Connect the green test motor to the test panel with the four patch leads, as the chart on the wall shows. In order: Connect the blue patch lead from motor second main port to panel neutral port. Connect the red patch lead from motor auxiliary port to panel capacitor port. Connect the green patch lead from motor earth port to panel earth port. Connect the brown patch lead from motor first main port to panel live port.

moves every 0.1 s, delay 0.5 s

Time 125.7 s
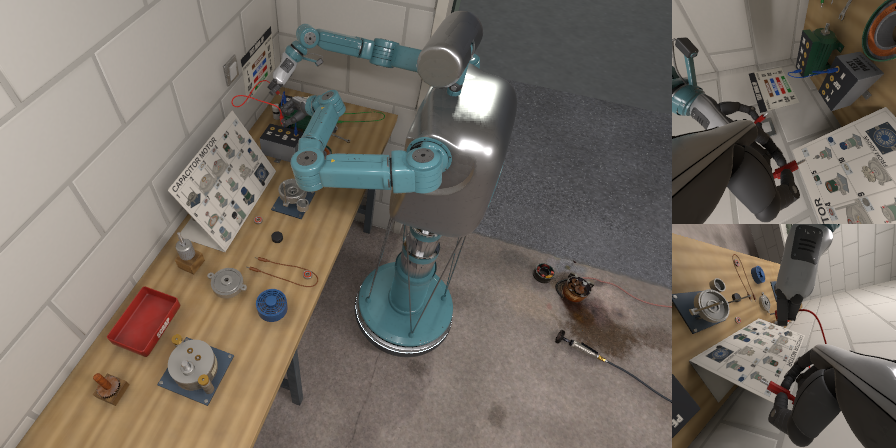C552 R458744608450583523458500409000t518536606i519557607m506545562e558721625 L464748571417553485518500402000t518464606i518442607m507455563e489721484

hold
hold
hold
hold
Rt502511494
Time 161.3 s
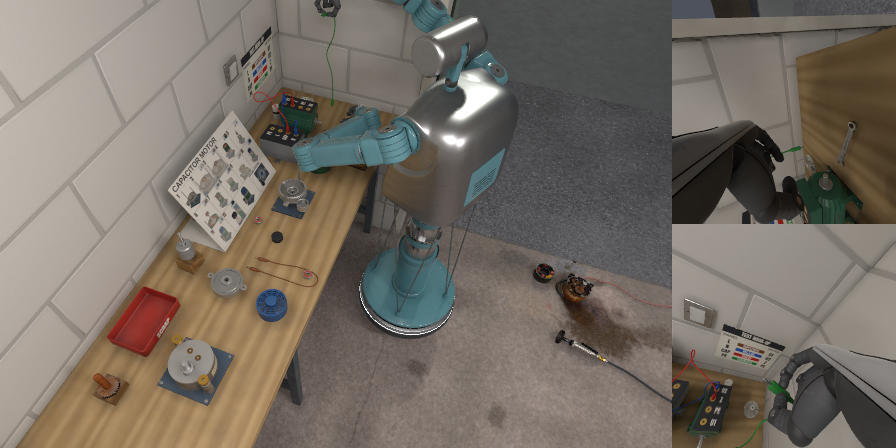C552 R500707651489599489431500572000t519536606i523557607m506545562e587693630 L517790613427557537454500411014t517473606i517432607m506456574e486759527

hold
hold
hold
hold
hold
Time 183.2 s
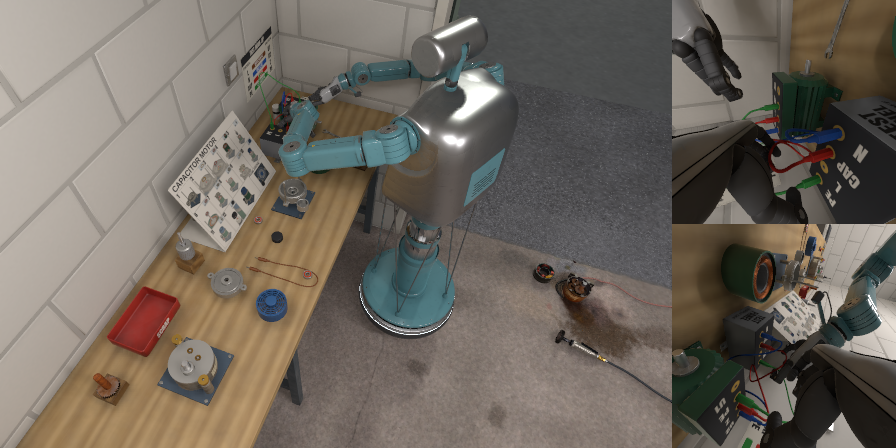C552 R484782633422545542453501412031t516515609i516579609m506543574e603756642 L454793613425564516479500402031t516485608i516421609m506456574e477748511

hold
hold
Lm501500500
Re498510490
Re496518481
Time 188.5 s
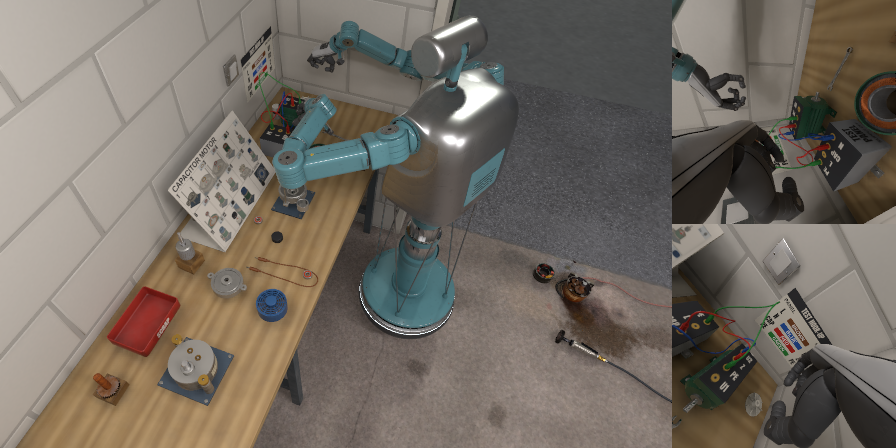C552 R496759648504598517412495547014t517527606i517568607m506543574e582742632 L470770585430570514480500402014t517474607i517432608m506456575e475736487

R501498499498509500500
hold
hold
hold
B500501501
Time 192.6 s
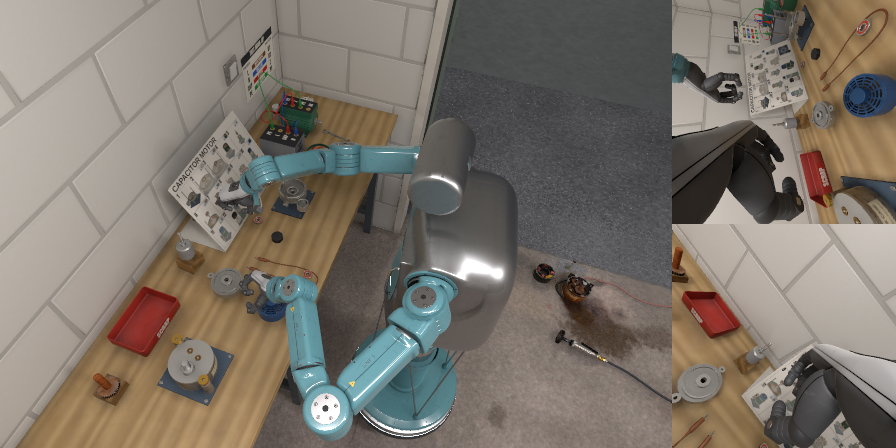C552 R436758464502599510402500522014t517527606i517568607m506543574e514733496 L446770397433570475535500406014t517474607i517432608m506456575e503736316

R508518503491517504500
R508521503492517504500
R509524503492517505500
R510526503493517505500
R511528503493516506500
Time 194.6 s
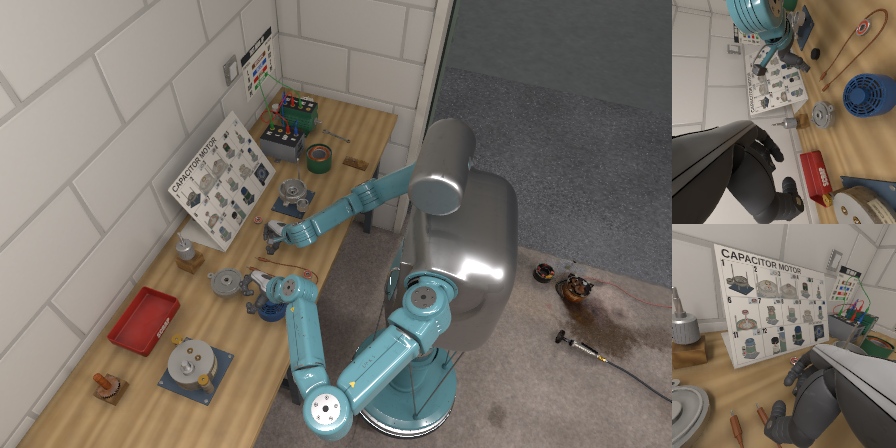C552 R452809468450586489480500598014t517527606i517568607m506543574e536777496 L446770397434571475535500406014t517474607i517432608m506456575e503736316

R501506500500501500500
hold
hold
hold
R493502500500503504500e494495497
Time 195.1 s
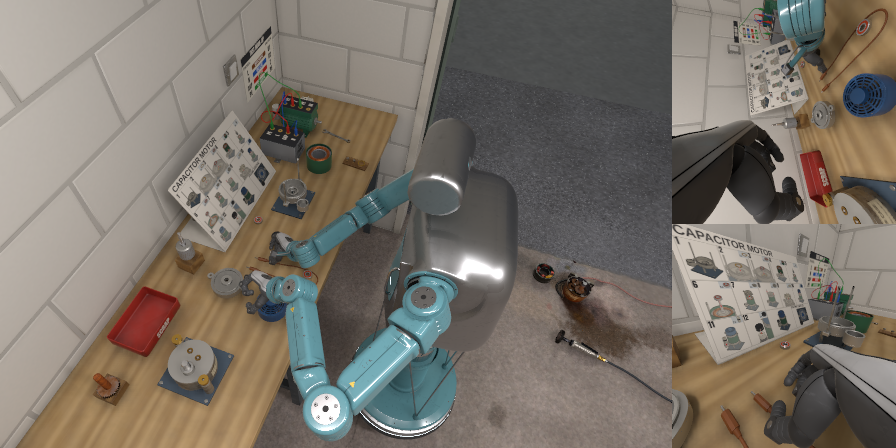C552 R453821469441581497495500600014t517527606i517568607m506543574e539781490 L446770397434570475535500406014t517474607i517432608m506456575e503736316

R486506500500506508500e489490492
R483510500500508510500e488488487
R485512500500507509500e488489484
R491514500500505506500e491491487
R496514501500502503500e494494491
R498511501e497496495
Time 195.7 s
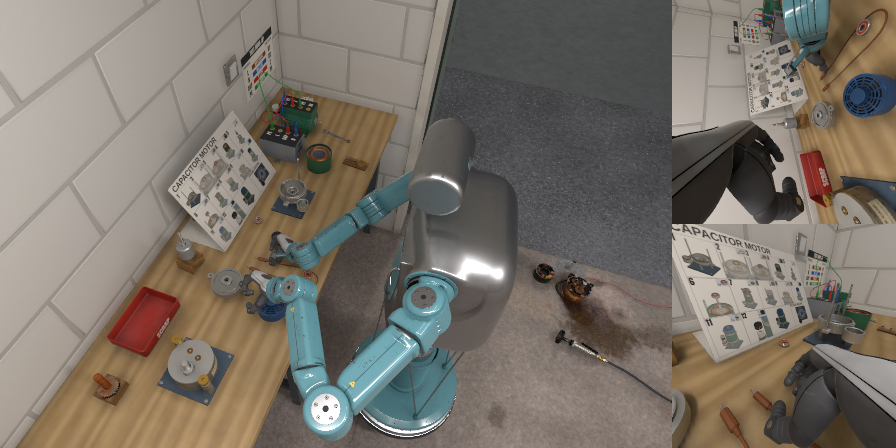C552 R450823469437577500499500600014t517527606i517568607m506543574e537780488 L446770397433570475535500406014t517474607i517432608m506456575e503736316

R500509500e498497497
hold
hold
hold
Rt500502500i500498500
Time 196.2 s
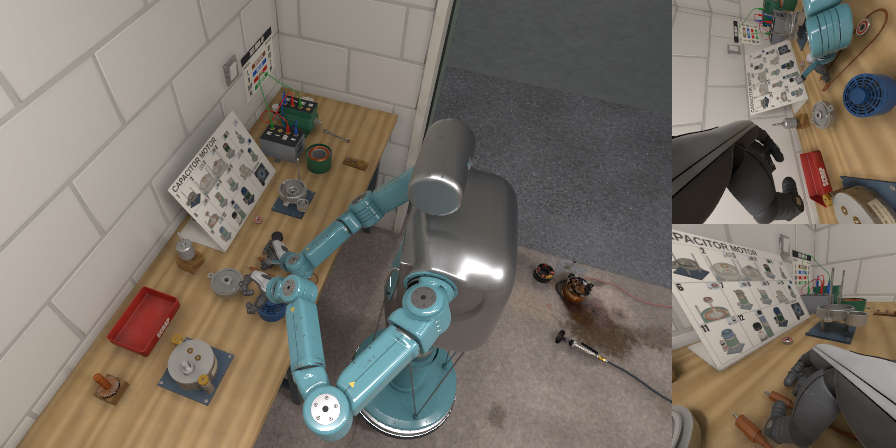C552 R445829470430571505507500600014t517527606i517568607m506543574e532775482 L446770397433570475535500406014t517474607i517432608m506456575e503736316

Rt500509497i501492497m500500498
Rt502518493i503484492m500500497
R500502500t502523488i504479488m500500497
Rt501516493i502487494m500500497
Rt502519489i502487494m500500497
Ri502488496m500500497
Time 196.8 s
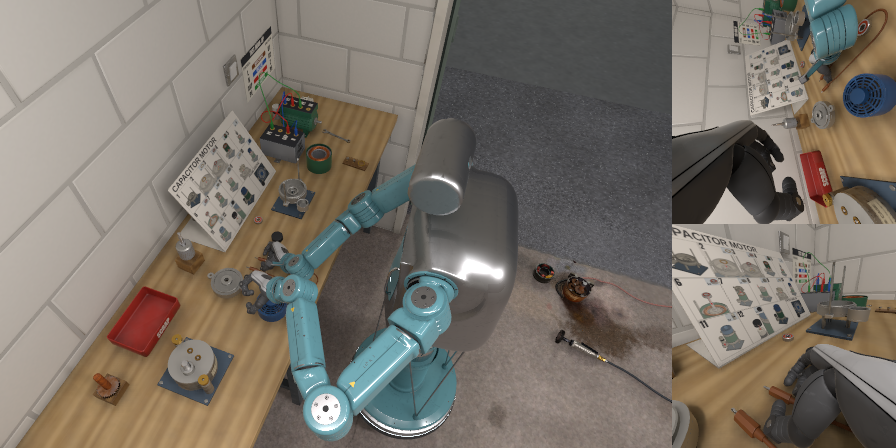C552 R445830469430571505507500600011t518529606i518566607m506543574e532775482 L446770397433570475535500406014t517474607i517432608m506456575e503736316

R500498501t501522485i503483492m500500497
R500491500t501522485i503481489m500500497e496496508
R501481498500500502500t501520487i503480488m500500497e494494513
R503470495500500503500t502516490i503482490m500500497
R505460491500498504500t501512492i502486492m500500497
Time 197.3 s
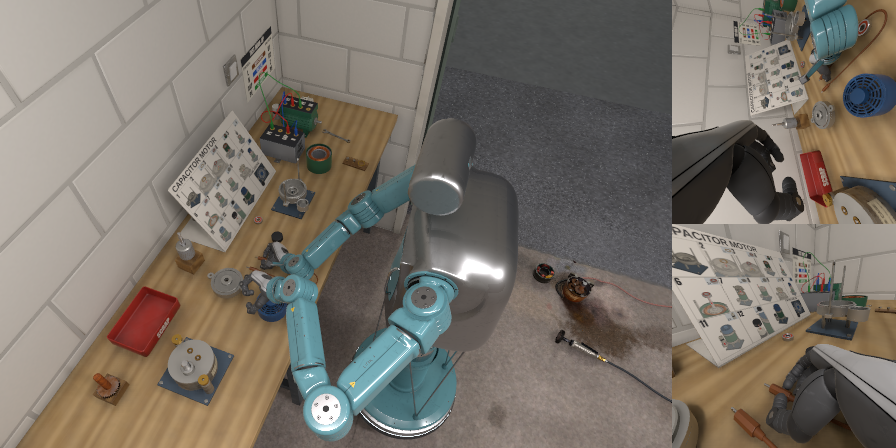C552 R445830469430571505507500600000t520536606i519558604m506544569e532775482 L446770397433570475535500406014t517474607i517432608m506456575e503736316

R507453487500494505500t501510494i502489494m500500497
R508449485500490507500t501512492i503487492m500501498
R508448484500487507500t501515490i503485490
R508448484500486507500t502517488i503482488
R508448483499485507500t502519486i501480486e496488521
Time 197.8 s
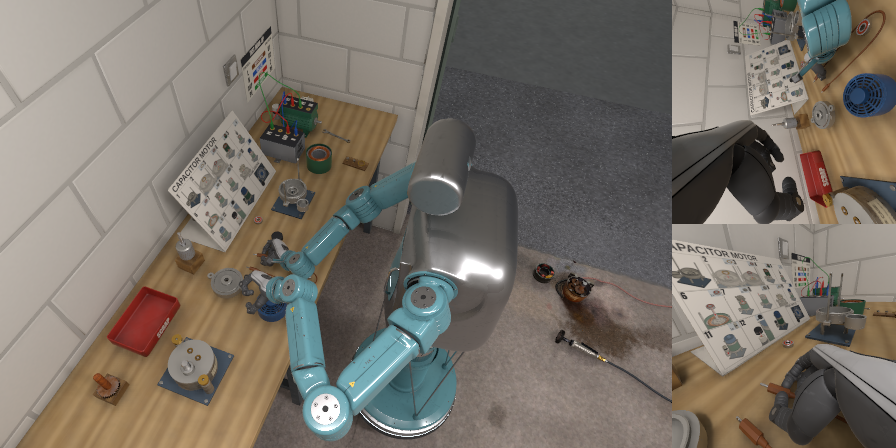C552 R446820468428569504506500600000t519538606i518559608m506544565e530773488 L446770397433570475535500406014t517474607i517432608m506456575e503736316

R508447483499485506500t503521485i503478484e494484519
R508447484499486505500e492483516
R507447485499486504500e492482513
R506447485499486502500t503518487i504481487e491480510
R506446486500486500500t503515491i503484490m500501498e488475508
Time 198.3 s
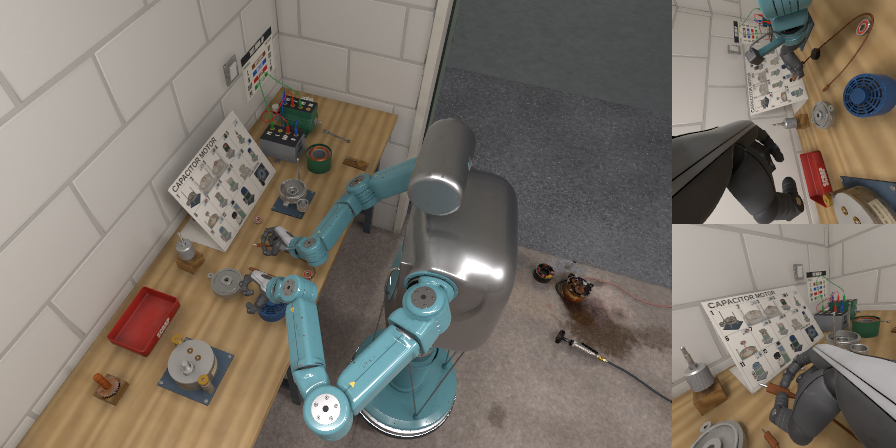C552 R450793459421560489486500599000t518538605i519560608m506545562e530769501 L446770397433570475535500406014t517474607i517432608m506456575e503736316

R506446487501486497500t503511493i503488492e485468507
R505445488503486495500t502509495i501490494m500500499e485463504
R504444488504485493500i500490494m500500501e485458501
R504445489505485492500e487450505
R503448491507485491500e490439508
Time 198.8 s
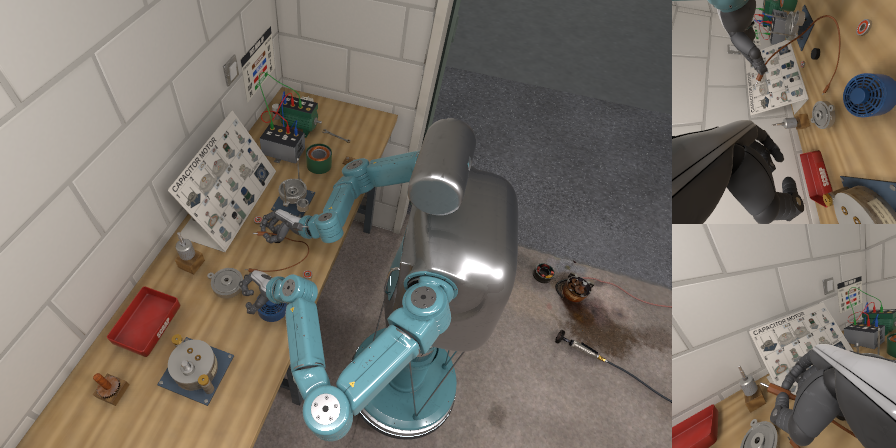C552 R454764450423554467460500592000t517538606i518559608m506545562e525759507 L446770397433570475535500406014t517474607i517432608m506456575e503736316

R502453494507486491500t502512493i502488493e496436510
R502459495507487492500t502510493i502489493e501442508
R501465497507488493500t502513492i503487492e504450504
R500470497507489494500t502509494i502490494e506459503
R500474498506490494500e505468499 Le500499500
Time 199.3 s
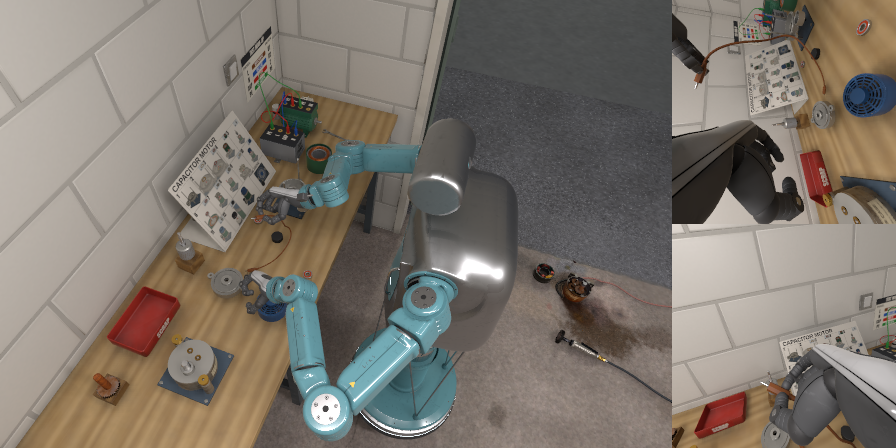C552 R457736443440565453438500578000t518538606i518559608m506546562e518734509 L446770397433570475535500406014t517474607i517432608m506456575e503736316

R500477499506490495500e504477497
R500481499505491496500
R499485499505492497500
R499488500505493497500
R500489500504494498500
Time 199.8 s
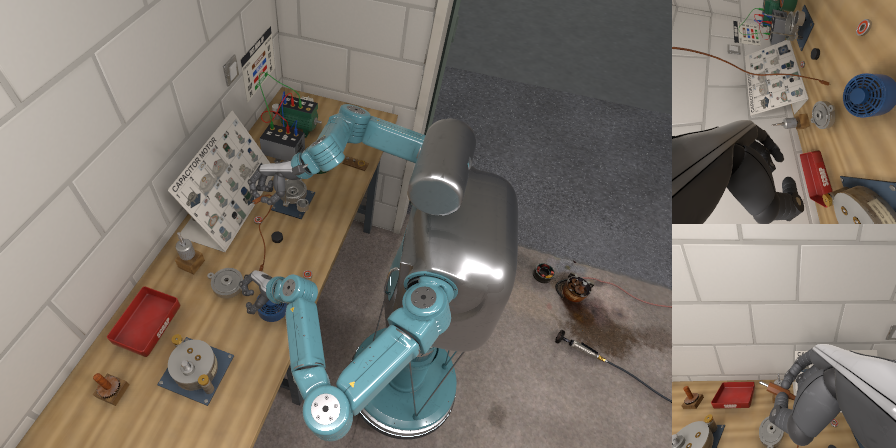C552 R459716441462579451421500561000t518537605i519559607m506546562e519709511 L446770397433570475535500406014t517474607i517432608m506456575e503735316

R500491500503495498500
R500493500503495498500
R500496500503497499500
R500498500
hold
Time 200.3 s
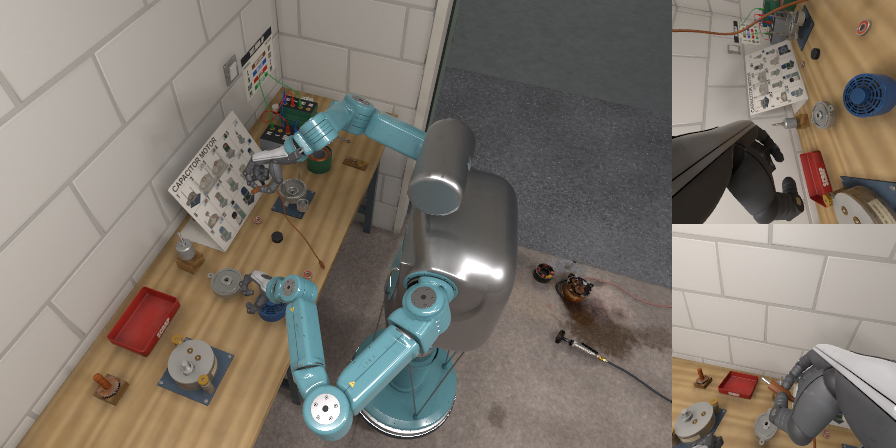C552 R459708441474585454413500550000t519537605i518559607m506546562e520703509 L446770397433570475535500406014t517474607i517432608m506456575e502736316

hold
hold
hold
hold
hold
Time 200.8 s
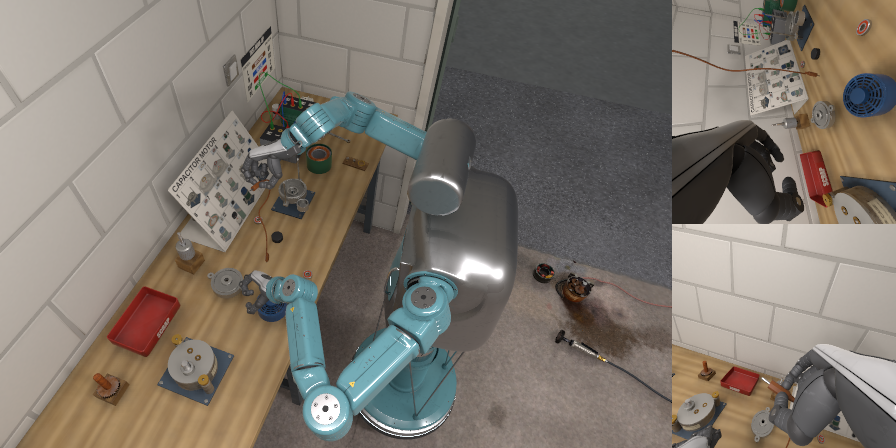C552 R459706441478587456411500545000t518537605i518559607m506546562e520701508 L446770397433570475535500406014t517474607i517432608m506456575e502736316

hold
hold
hold
hold
hold
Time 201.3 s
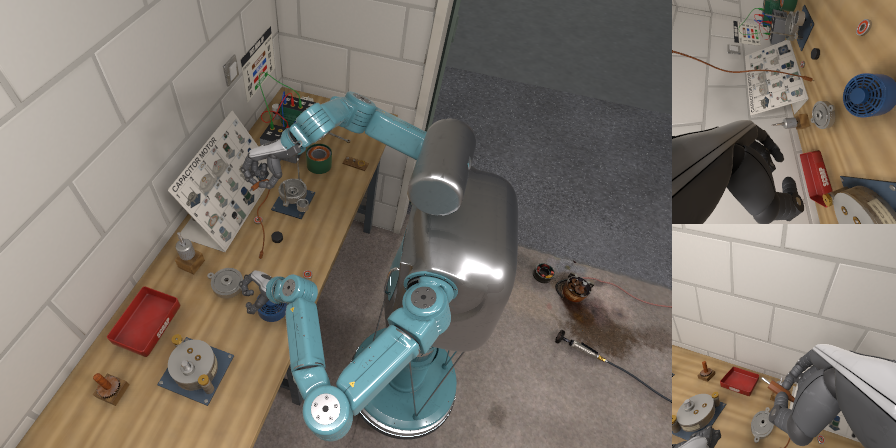C552 R459706441478587456411500545000t518537605i518559607m506546562e520701508 L446770397433570475535500406014t517474607i517432608m506456575e503736316

hold
hold
hold
hold
hold
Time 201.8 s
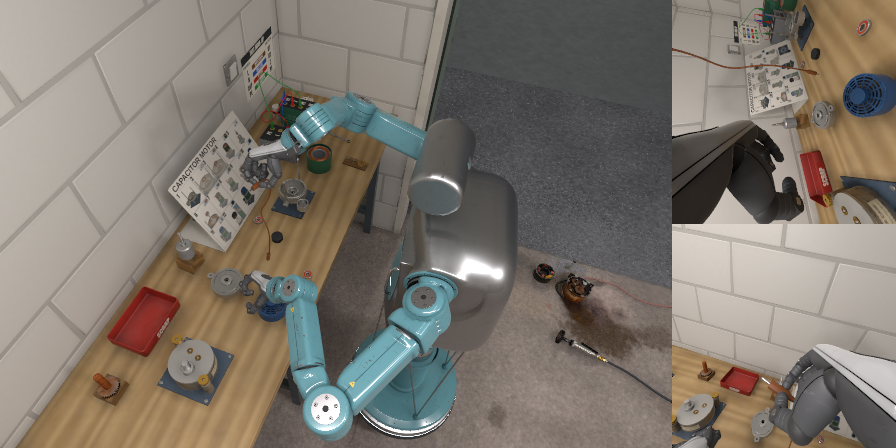C552 R459706441478587456411500545000t518537605i518559607m506546562e521701508 L446770397433570475535500406014t517474607i517432608m506456575e503736316

hold
hold
hold
hold
hold
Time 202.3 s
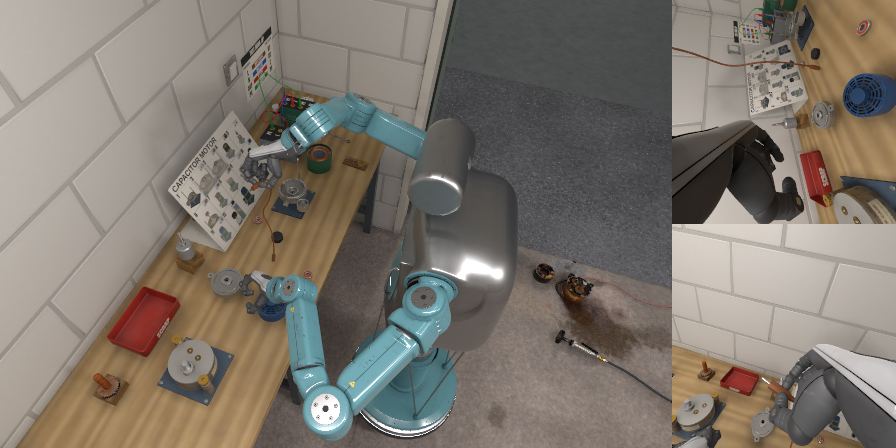C552 R459706441478587456411500545000t518537605i518559607m506546562e521701508 L446770397433570475535500406014t517474607i517432608m506456575e502736316

hold
hold
hold
hold
hold
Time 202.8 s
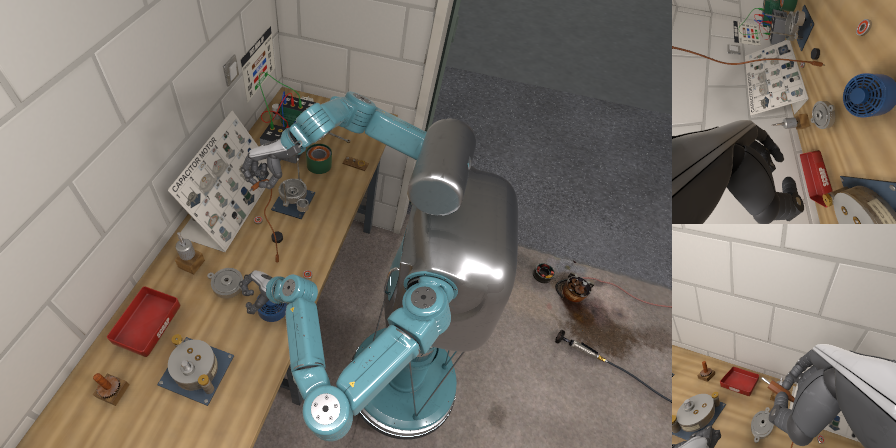C552 R459706441478587456411500545000t518537605i518559607m506546562e521701508 L446770397433570475535500406014t517474607i517432608m506456575e502736316

hold
hold
hold
hold
hold
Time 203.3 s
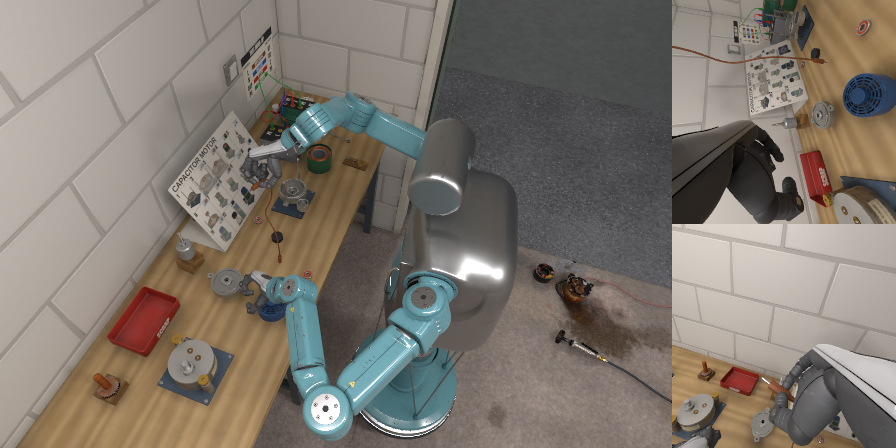C552 R459706441478587456411500545000t518537605i518559607m506546562e521701508 L446770397433570475535500406014t517474607i517432608m506456575e502736316

hold
hold
hold
hold
hold
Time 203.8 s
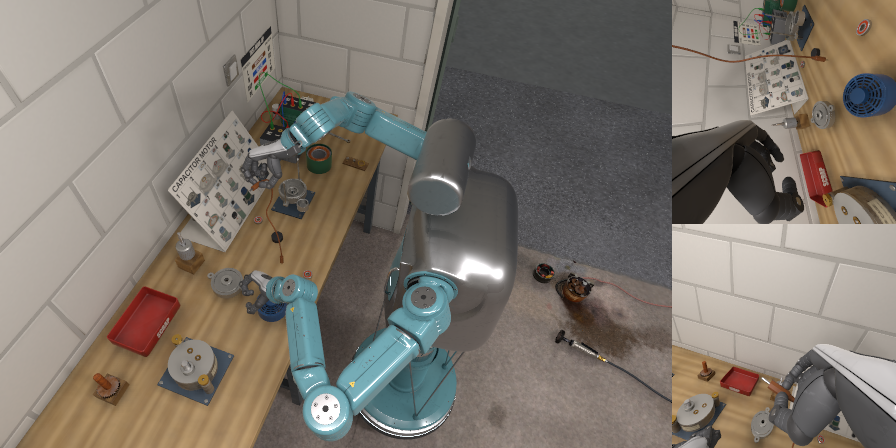C552 R459706441478587456411500545000t518537605i518559607m506546562e521701508 L446770397433570475535500406014t517474607i517432608m506456575e502736316

hold
hold
hold
hold
hold
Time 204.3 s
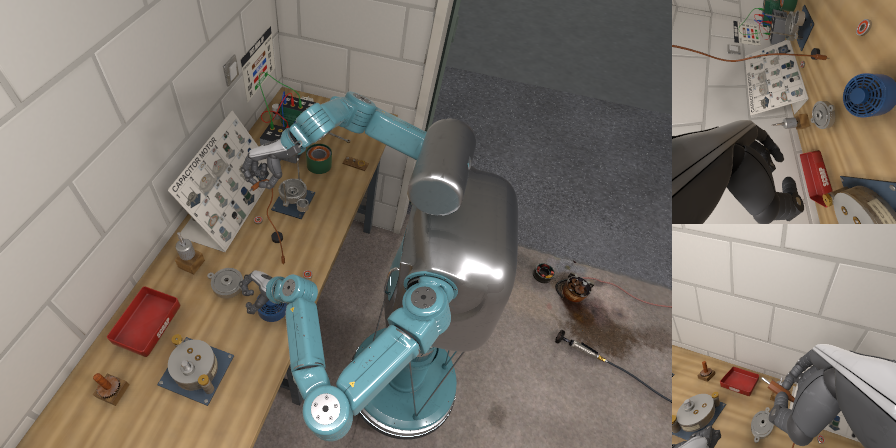C552 R459706441478587456411500545000t518537605i518559607m506546562e521701508 L446770397433570475535500406014t517474607i517432608m506456575e502736316

hold
hold
hold
hold
hold
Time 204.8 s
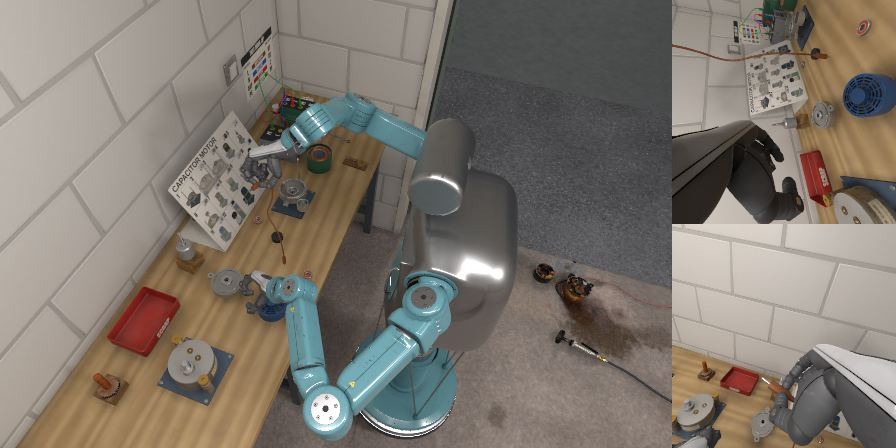C552 R459706441478587456411500545000t518537605i518559607m506546562e521701508 L446770397433570475535500406014t517474607i517432608m506456575e502736316

hold
L506504506500504501500t500505500i500495500
L513509514499508502500t499507500i499494500
L521514522499511503500i499494500
L526518528499512503500
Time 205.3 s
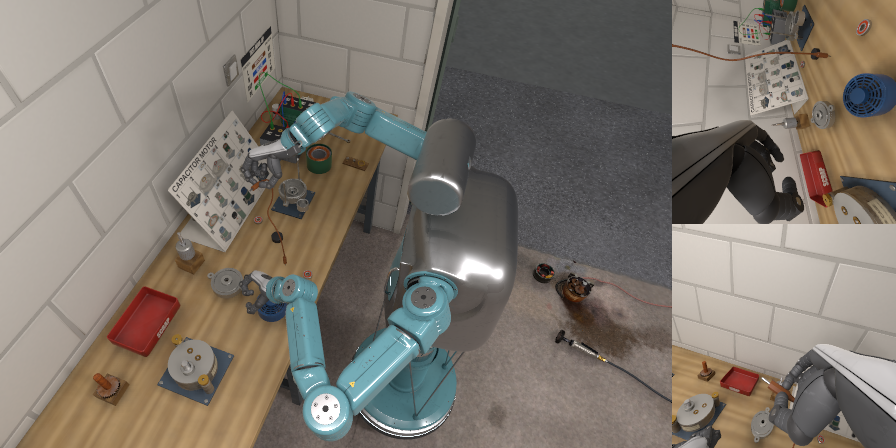C552 R459706441478587456411500545000t518537605i518559607m506546562e521701508 L446770397433570475535500406014t517474607i517432608m506456575e502736316

L529521531499511503500t500501500
L530521533499511502500
L530522534499510502500
L529522534499510502500
L528522535500510502500e492522526
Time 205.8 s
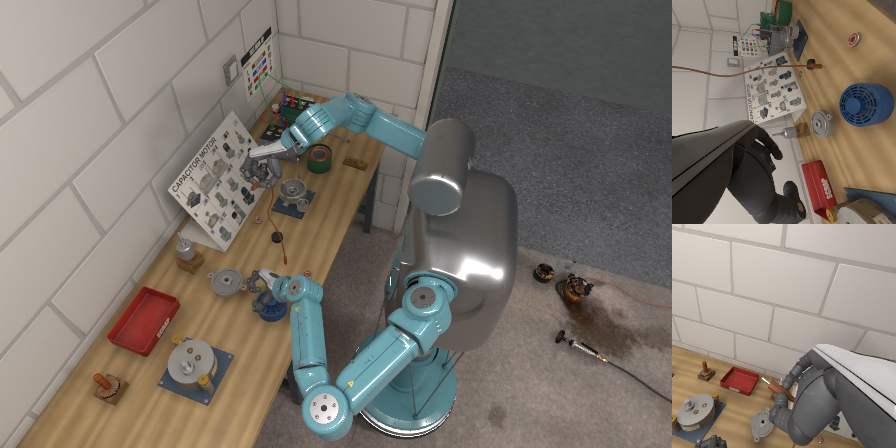C552 R459706441478587456411500545000t519537605i518559607m506546562e521701508 L454775406428568484521500402024t516480607i516426608m506456575e501740318

L527522535500510503500e493522528
L525522536500510503500e495523529
L523522537500510503500e496522530
L517522539500512503500
L511522539500513503500
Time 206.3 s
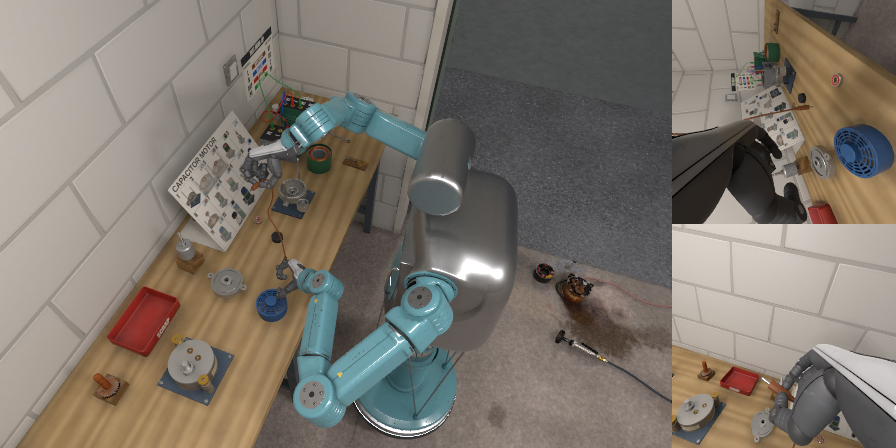C552 R459706441478587456411500545000t518537605i518559607m506546562e520701508 L469787424424564497503499400024t516480607i516425608m506456575e497751330

L499518533500512503500
L490512526500510502500
L485506516500506501500
L486502508
L491500504501501500500
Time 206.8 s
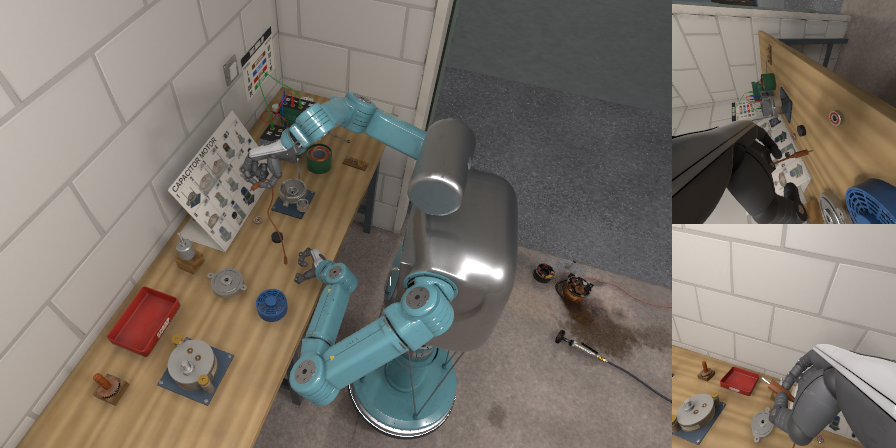C552 R459706441478587456411500545000t519537605i518559607m506546562e520701508 L479797443421560511485498401024t516480607i516425608m506456575e495762346

hold
hold
hold
L496503500
L492506502499500500500
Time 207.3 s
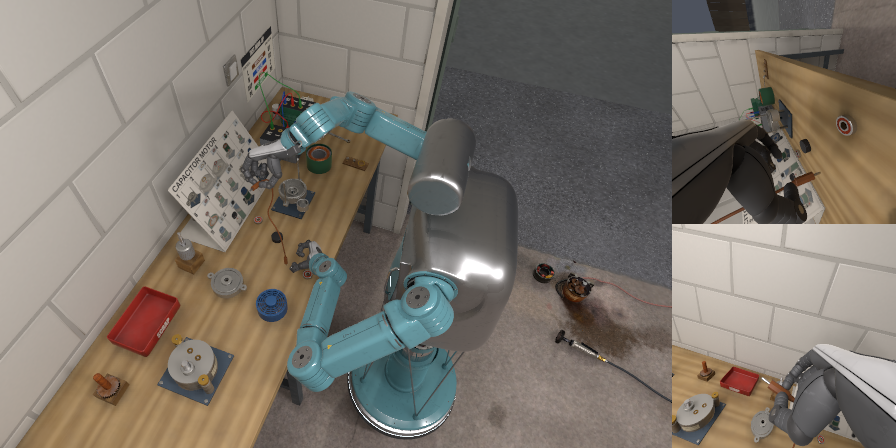C552 R459706441478587456411500545000t519537605i518559607m506546562e520701508 L473802454421558520474498404024t516480607i516425608m506456575e493761350

L489508503
L488508503499500499500
L488509503
L489509503t500498500i500503500
L491507503t501496500i501505500
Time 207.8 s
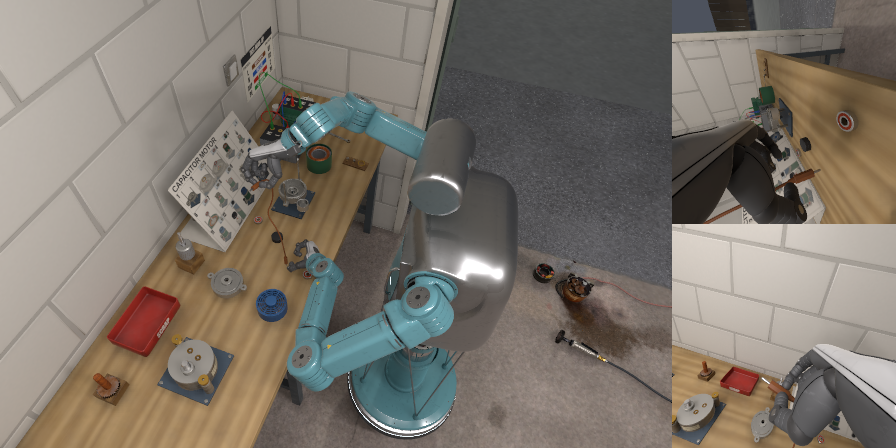C552 R459706441478587456411500545000t519537605i518559607m506546562e521701508 L472803454421558520473498404024t516480607i516425608m506456575e493761351

L493505502
Li501505500
L499501500i500503500
Lt500498500
Lt500497500i500505500
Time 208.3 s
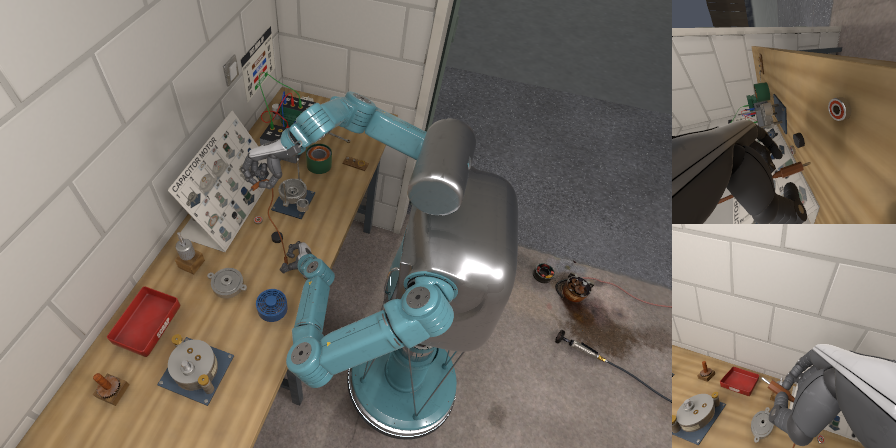C552 R459706441478587456411500545000t519537605i518559607m506546562e521701508 L466807456422559520473497404022t516479607i517428608m506456575e492762353

Lt500496500
Li501505500
Lt501497500i501505500
Lt501497500i501505500
Lt500497500i500505500
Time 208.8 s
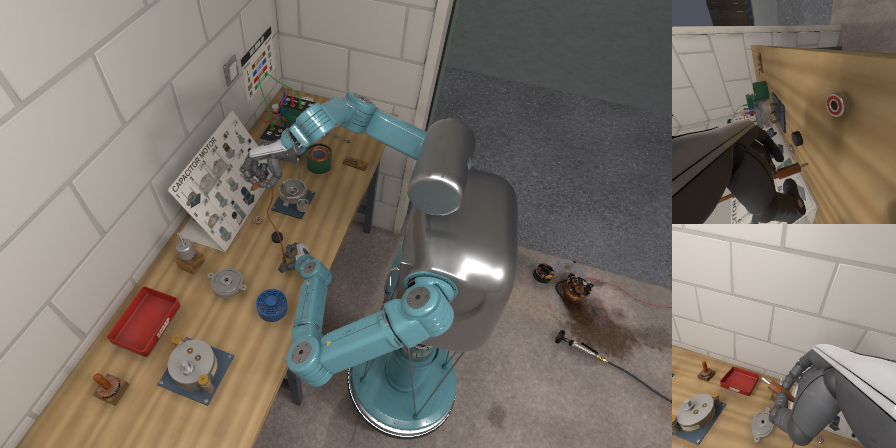C552 R459706441478587456411500545000t519537605i518559607m506546562e521701508 L465808456422559520473497404014t517475607i517434608m506456575e492762353

Lt500497500i500505500
Lt500496500i500505500
Lt500496500i501505500
Li500503500
Lt501492495i502508494m500500498
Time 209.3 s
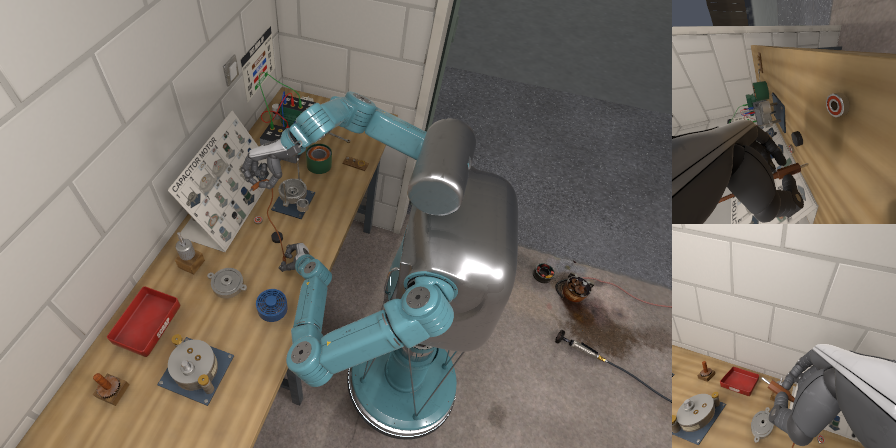C552 R459706441478587456411500545000t519537605i518559607m506546562e521701508 L465808456422559520473497404007t518470607i518440608m506456575e492762353

Lt502483489i503516488m500500497
Lt503477484i505522482m500500497
Lm500500497
Lt502478487i504521485m500500497
Lt502482490i504518488m500500497
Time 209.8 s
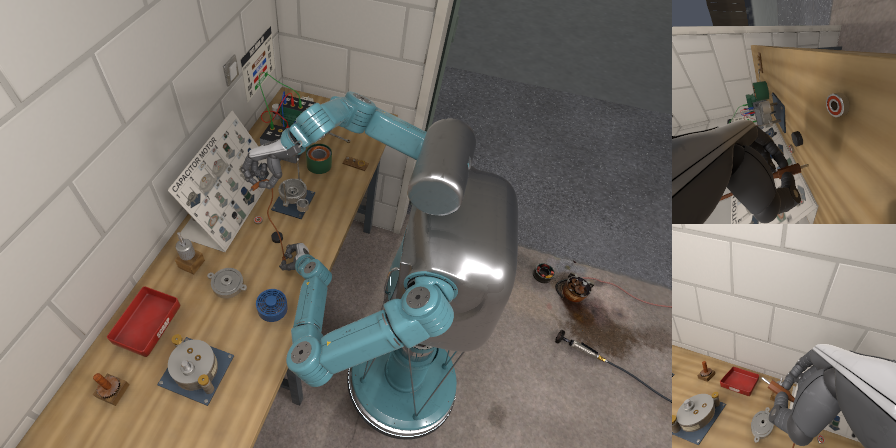C552 R459706441478587456411500545000t519537605i518559607m506546562e521701508 L465808456422559520473497404001t518466606i519445608m506456574e492762353

Lt501487493i503515491m500500497
Lt501489493i503513491m500500497
Lm500500497
R499500500500499500500 L499499500
R498502502502496499500 L497495499500499500500m500500497
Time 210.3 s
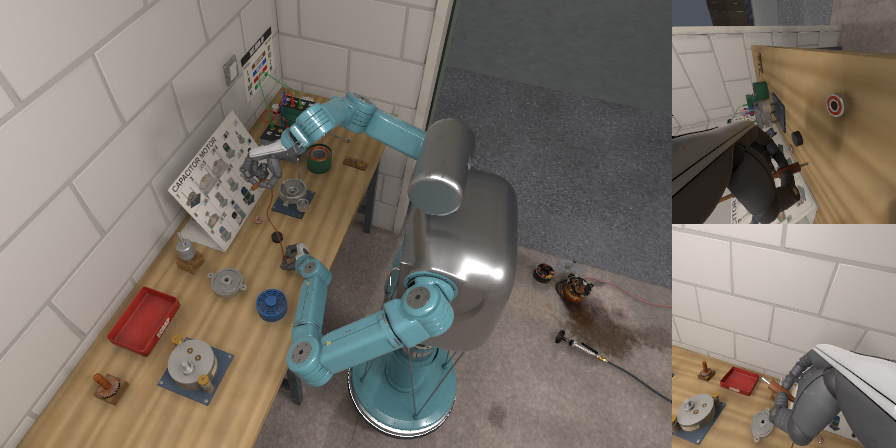C552 R459706441478587456411500545000t518537605i518559607m506546562e521701508 L465808456422559520473497404000t518466607i519445609m506456569e492762353

R497503505505493498500 L495489499500497500500
R496505509507489497500 L492483499501495500500
R495506511509486496500 L490480498501494500500m500499498e494490502
R493508513511484496500t500509495m500499501 L489478497500494501500e493487502
R492509515511484497500t500510494i502489494 L489477498500495501500
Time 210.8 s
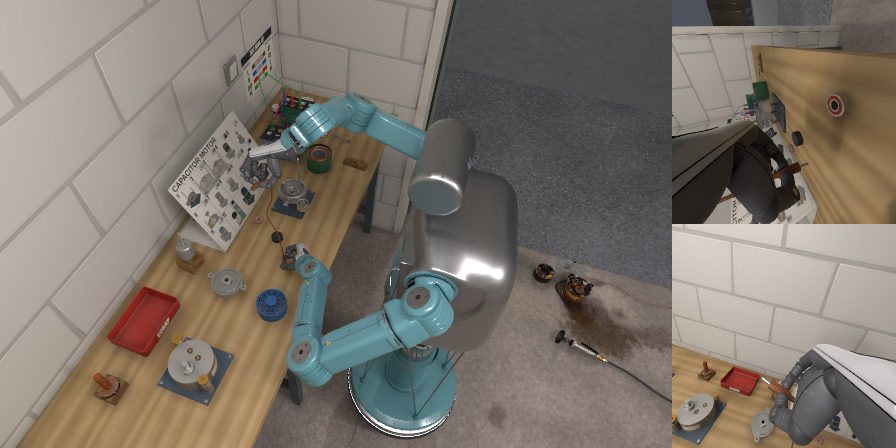C552 R459706441480588457409500542000t518537605i518559607m506546562e520701508 L464806455421559519475497403000t518466607i518445609m506456565e492761353

R491510517511484498500t500509495i502491495 L489477498500495500500
R491511519511484499500 L489477498500496500500
R490512521511484500500t501511493i503488493 L488477498500496500500
R489513522512484501500t501511494m500500499 L488477497500496500500
R488514523512484501500i501488493 L489477498500496500500
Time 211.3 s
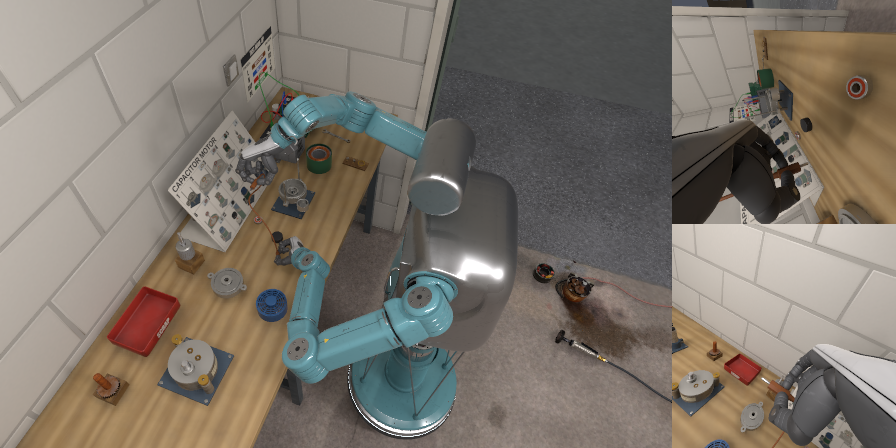C552 R456711449495595471401500517000t518537605i518559607m506545563e521702509 L459795454419558512484498401001t518466607i518445609m506455563e489756354

R488515523511484501500t502514492i498486491 L489477497500496501500
R488515524511484502500t503516490i499485490 L489477498501496500500
R488515525511484503500t503518488i502482488m500500501 L488477498501496500500
R488515525511484504500t503521486i503480486 L488477498500497500500
R489515524511483504500t504521485i505480485 L488477497500497500500e495482501
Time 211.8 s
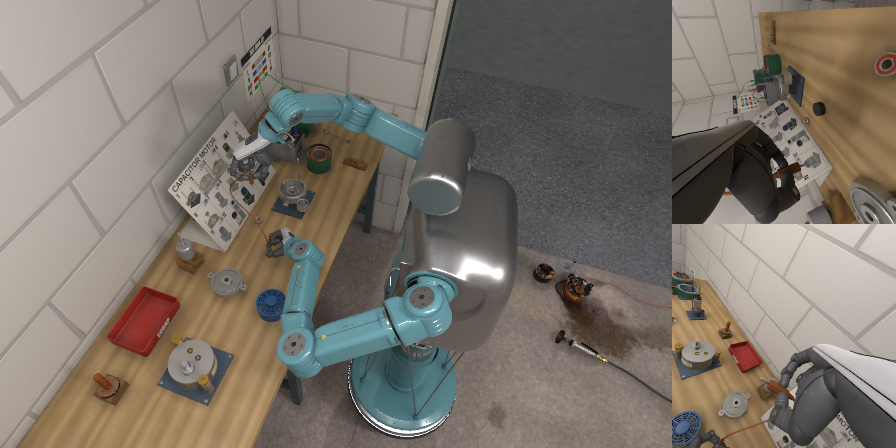C552 R450718461501600491401500487000t517538605i522558607m506545562e521705512 L453783453419558506491498400001t518466607i518445609m506455562e486749354

R489515524511483504500t503520486i504481486 L489476497500496501500
R489515523511484505500 L489477497500496501500
R489514523510484506500t504521485i505480485 L489477498500496500500
R489513522509484507500t503519487i504481486m500500499 L488477498500496500500
R490512520509484507500t502516490i503484489m500501498e506506512 L488477498500496500500
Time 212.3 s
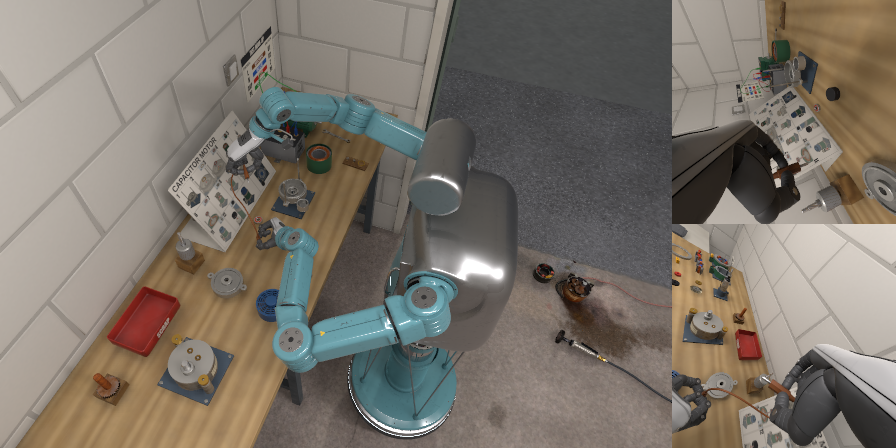C552 R444726474495599510409500458000t518538605i518558607m506545563e521709516 L446771451419558501498499400001t518466607i518445609m506455562e484742355

R492512519509484508500t502512493i503487492e506508513 L489477497501496500500
R493510517508484508500t501508496i502491495 L489476497501495500500
R493509515508484508500t501508495 L489477498500495501500
R494508512507485508500m500500501 L489479498500495501500
R495506509506487508500 L491481498500495500500
